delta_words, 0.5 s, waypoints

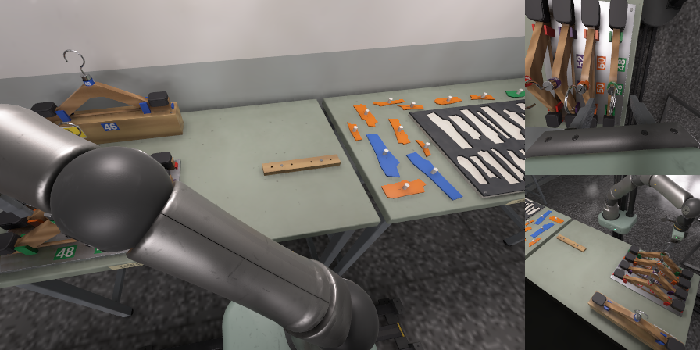R -477 400 256, 0 100 0, 33 0 -94, 62. Base. Camera 626, 0 79 62, 100 0 0

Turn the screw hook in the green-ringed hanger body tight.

R right 0 ccw 68 B500500500
